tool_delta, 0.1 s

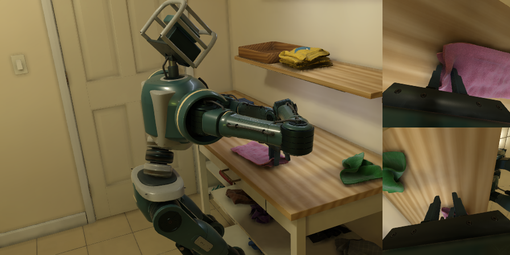R 318 627 1362, 18 95 24, -90 26 -34, 29. L 282 728 1533, -4 100 9, -44 -10 89, 24. Base. Camera 1524, -3 33 94, 100 9 0

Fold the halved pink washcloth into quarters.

R500500500 L501502503501500500497 B500500500
